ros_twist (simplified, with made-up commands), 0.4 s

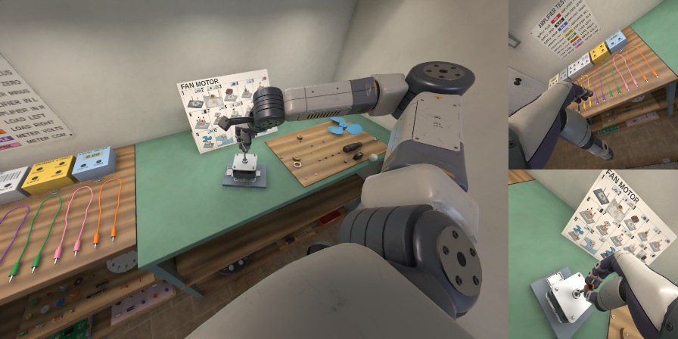R 506 -291 154, 5 1 -100, 98 -18 5, 8, tips 15 35 124, 24 58 125, 6 57 125, -10 43 56, -22 42 51. L 381 400 304, 0 0 -100, -100 0 0, 96, tips 15 12 123, 21 -106 124, 4 -106 125, -13 -107 122, -28 -104 102. Base. Camera 115 -47 530, 55 -40 -73, -59 -81 0

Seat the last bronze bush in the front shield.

right_twist: {linear: {x: 0.000, y: 0.000, z: -0.058}, angular: {x: 0.00, y: 0.00, z: 0.00}}
right_gripper: {position: 0.000}
right_thumb: {thumb_x: -0.004, thumb_y: 0.001, thumb_z: 0.000}
right_index: {index_x: 0.000, index_y: 0.000, index_z: 0.000}
right_middle: {middle_x: 0.000, middle_y: 0.000, middle_z: 0.000}
right_ring: {ring_x: 0.000, ring_y: 0.000, ring_z: 0.000}
right_little: {little_x: 0.000, little_y: 0.000, little_z: 0.000}
left_twist: {linear: {x: 0.000, y: 0.000, z: 0.000}, angular: {x: 0.00, y: 0.00, z: 0.00}}
left_gripper: {position: 0.096}
left_thumb: {thumb_x: 0.000, thumb_y: 0.000, thumb_z: 0.000}
left_index: {index_x: 0.000, index_y: 0.000, index_z: 0.000}
left_middle: {middle_x: 0.000, middle_y: 0.000, middle_z: 0.000}
left_ring: {ring_x: 0.000, ring_y: 0.000, ring_z: 0.000}
left_little: {little_x: 0.000, little_y: 0.000, little_z: 0.000}
cmd_vel: {linear: {x: 0.000, y: 0.000}, angular: {z: 0.000}}
